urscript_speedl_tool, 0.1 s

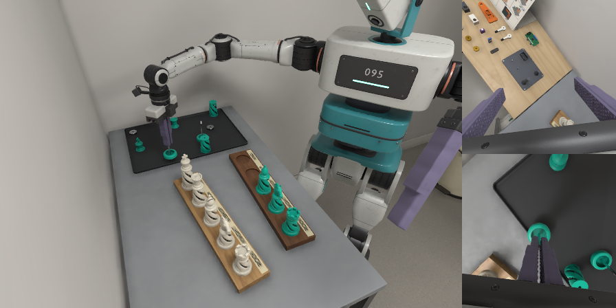R -248 609 856, -1 100 0, 37 0 93, 4. L 256 286 199, -42 82 -38, -91 -40 14, 128. Camera 1506, -1 62 79, 100 1 0

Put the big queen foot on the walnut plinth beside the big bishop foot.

speedl(in_tool([-0.240, -0.005, -0.029, -0.01, -0.04, -0.69]), a=5) # right
rq_move(255) # right
speedl(in_tool([0.000, 0.000, 0.000, 0.00, 0.00, 0.00]), a=5) # left
rq_move(0) # left
